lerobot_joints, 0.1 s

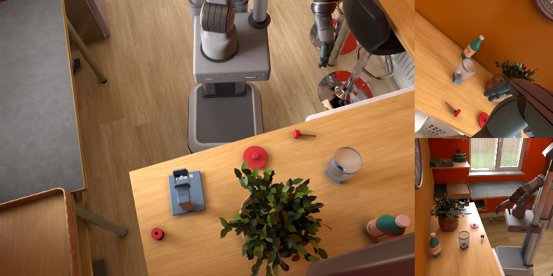R joints 14 -31 65 109 -2 62 54, 263 306 303, 0 0 -100, 100 0 0, 81, tips 13 -10 103, 18 89 104, 3 90 105. Torso joints 530. Camera 894 36 1124, -40 -7 -91, 0 100 -8
{"j1.pos": 13.8, "j2.pos": -30.7, "j3.pos": 64.8, "j4.pos": 108.5, "j5.pos": -1.6, "j6.pos": 61.7, "j7.pos": 53.9, "grip.pos": 100, "thumb_x.pos": 12.6, "thumb_y.pos": -10.3, "thumb_z.pos": 103.3, "index_x.pos": 17.8, "index_y.pos": 89.0, "index_z.pos": 104.3, "middle_x.pos": 3.4, "middle_y.pos": 89.6, "middle_z.pos": 105.3, "t1.pos": 529.8}

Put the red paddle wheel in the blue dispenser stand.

{"j1.pos": 13.8, "j2.pos": -30.7, "j3.pos": 64.7, "j4.pos": 108.7, "j5.pos": -1.6, "j6.pos": 61.6, "j7.pos": 53.8, "grip.pos": 100, "thumb_x.pos": 12.6, "thumb_y.pos": -10.3, "thumb_z.pos": 103.3, "index_x.pos": 17.8, "index_y.pos": 89.0, "index_z.pos": 104.3, "middle_x.pos": 3.4, "middle_y.pos": 89.6, "middle_z.pos": 105.3, "t1.pos": 529.8}
